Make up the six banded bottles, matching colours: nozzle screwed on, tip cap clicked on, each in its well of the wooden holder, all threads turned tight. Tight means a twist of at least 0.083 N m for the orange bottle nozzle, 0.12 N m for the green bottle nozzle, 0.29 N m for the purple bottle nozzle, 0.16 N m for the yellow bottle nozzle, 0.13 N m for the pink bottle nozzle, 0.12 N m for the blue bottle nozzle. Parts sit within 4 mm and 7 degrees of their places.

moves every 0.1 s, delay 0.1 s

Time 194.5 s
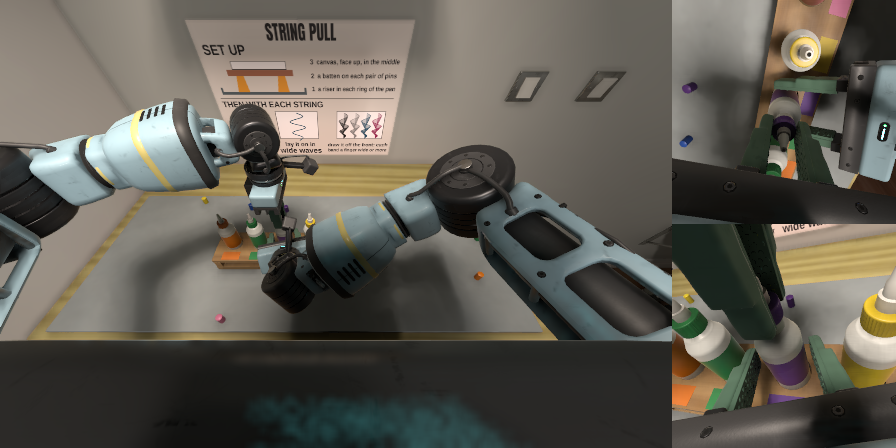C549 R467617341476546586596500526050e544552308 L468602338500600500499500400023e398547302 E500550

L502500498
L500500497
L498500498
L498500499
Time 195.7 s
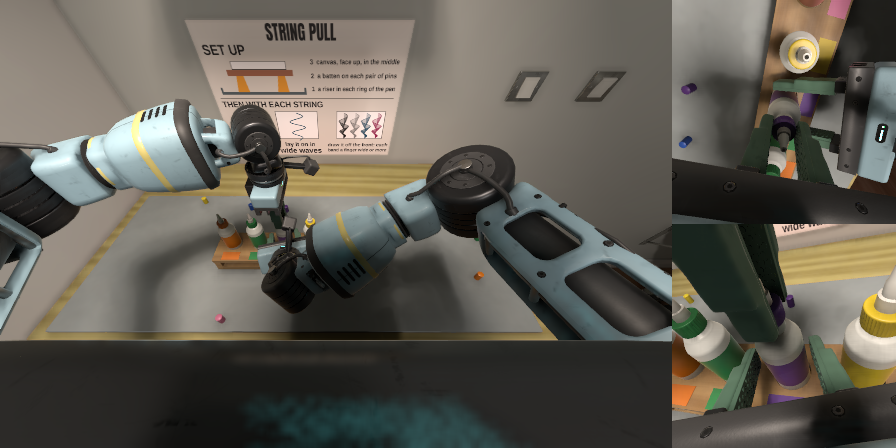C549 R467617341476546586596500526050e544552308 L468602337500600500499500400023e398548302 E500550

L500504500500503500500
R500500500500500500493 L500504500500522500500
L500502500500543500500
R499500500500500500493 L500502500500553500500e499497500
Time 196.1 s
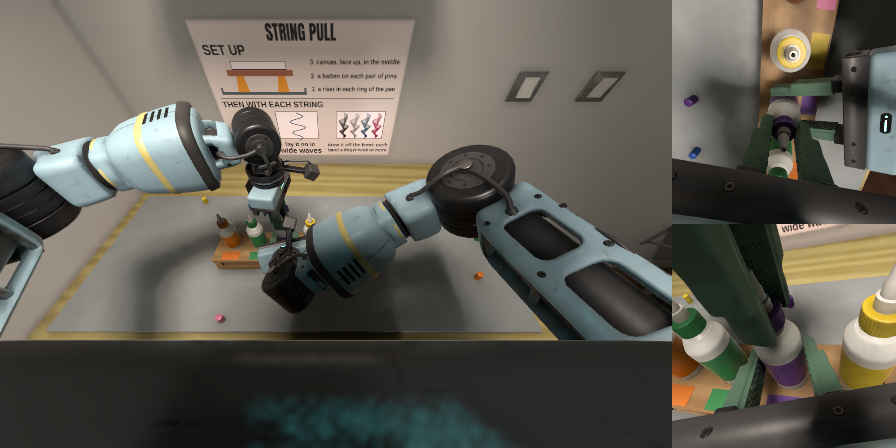C549 R467617341477546586597500526038e544552308 L468603337500600500477500403023e398548303 E500550

L500502500500554500500
R499500499500500500493 L500502500500555500500
R499500499500500500504 L500502500500554500500
L500502500500555500500
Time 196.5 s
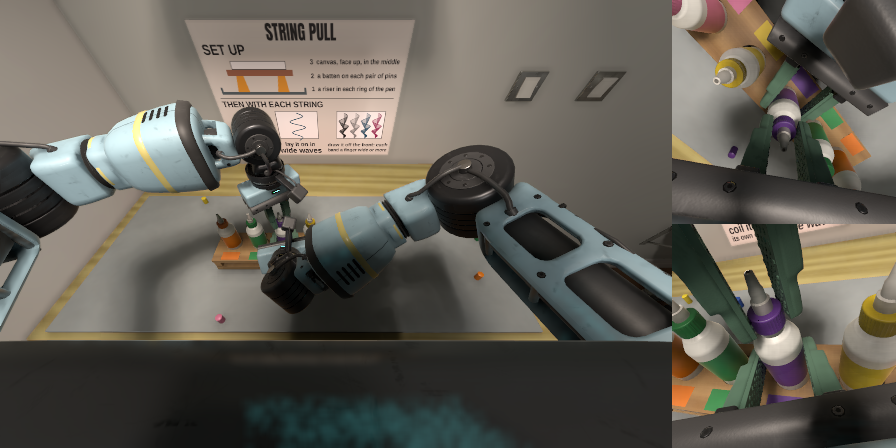C549 R467617341477546586597500526038e544552308 L468603337500600500414500449023e398547302 E500550

L500502501500554500500
L500502501500555500500
R499500499500499500500 L500502501500555500500e500497500
L500502500501556500500
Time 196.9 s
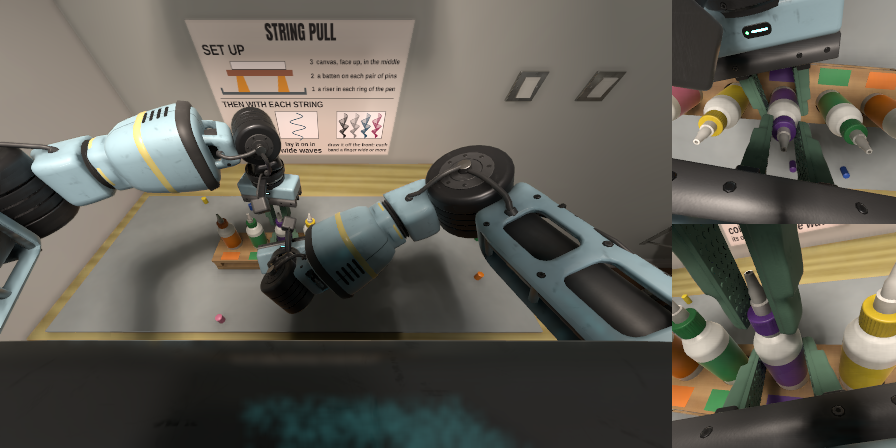C549 R467617341477546586597500526038e544552308 L468603337500600499404500527023e398547303 E500550

L500502501501554500500
L500502501500554500500
L500502501500555500500
L501502501500556500500
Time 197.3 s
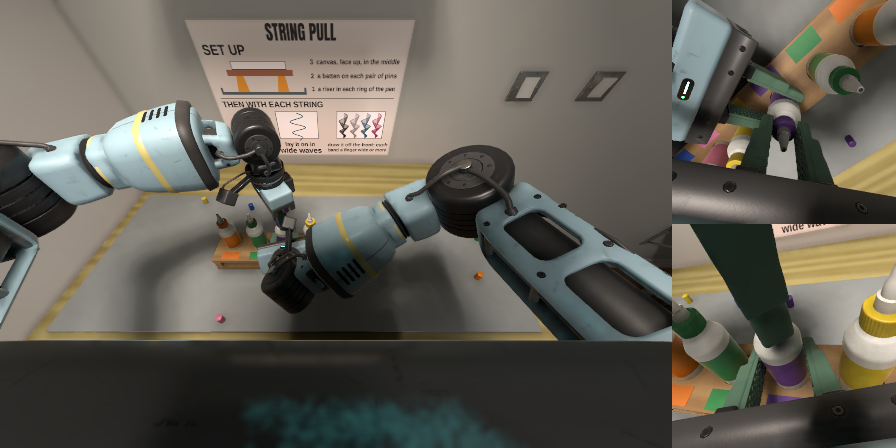C549 R467617341477546586597500526038e544552308 L468603337500600499453500588023e398547302 E500550

L501502501500555500500
L501502501501554500500e500497500
L500502500501555500500
L500502500500555500500
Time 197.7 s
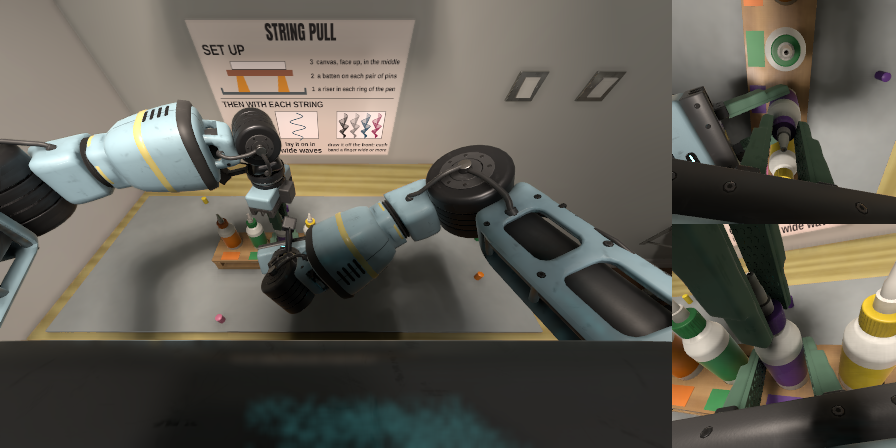C549 R467617341477545586597500526038e544552308 L468604337500600500531500595023e398546303 E500550

L501502501500555500500
L501502501500555500500
L501502500500554500500
L501502500500555500500
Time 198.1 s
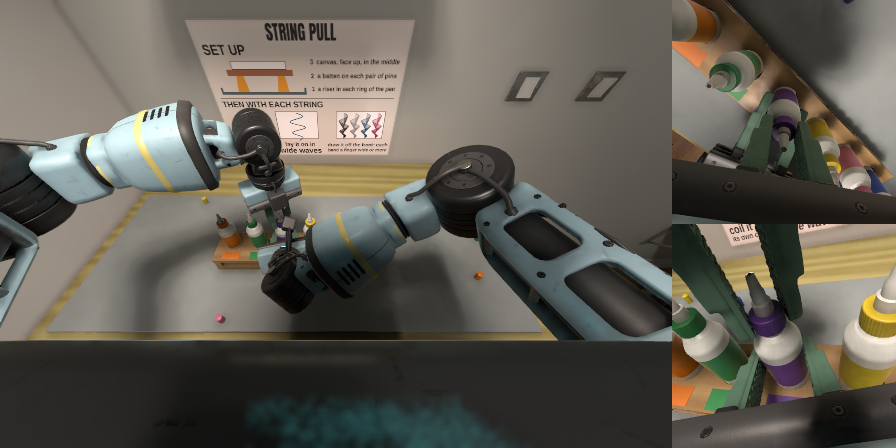C549 R467617341477545586597499526038e544552308 L468604337500600500590501543023e398546303 E500550

L501502500500555500500e499498500
L500502500500554500500
L500502500500555500500
L500502500500555500500
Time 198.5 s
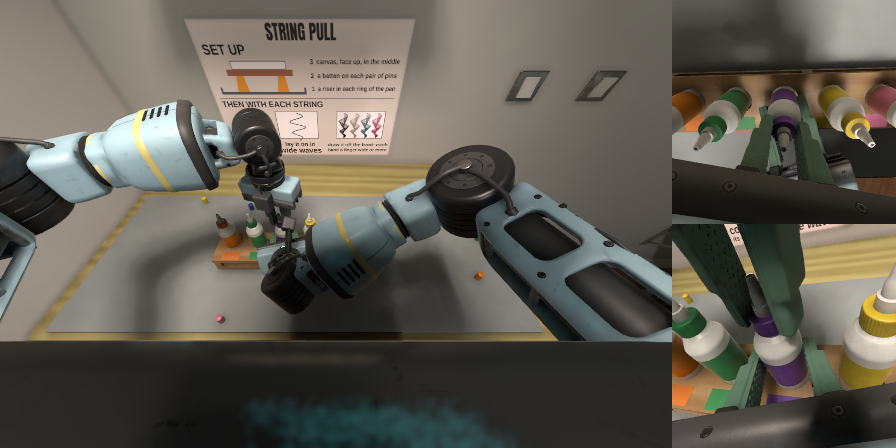C549 R467617341477545586597499526038e544552308 L468604337500600500593500464023e398545302 E500550

L500502500500551500500
L500502500500532500500
L500502500500512500500
hold
